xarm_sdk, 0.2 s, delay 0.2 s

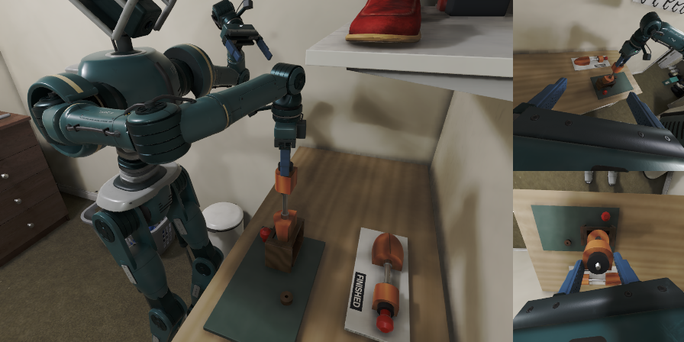R 472 11 313, 0 0 -100, -31 95 0, 54. L 257 285 509, 72 -41 -56, -44 -90 10, 110. Base. Camera 698 -606 686, -38 77 -51, 90 43 -3
right.set_servo_cartesian([471.7, 10.6, 313.2, 180.0, 0.3, -162.2])
right.set_gripper_position(417)
left.set_servo_cartesian([257.0, 284.8, 508.9, 170.4, -55.1, -18.0])
left.set_gripper_position(850)
base.move(0.0, 0.0, 0.0)

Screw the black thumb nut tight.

right.set_servo_cartesian([473.1, 10.0, 312.1, 180.0, 0.3, -171.8])
right.set_gripper_position(247)
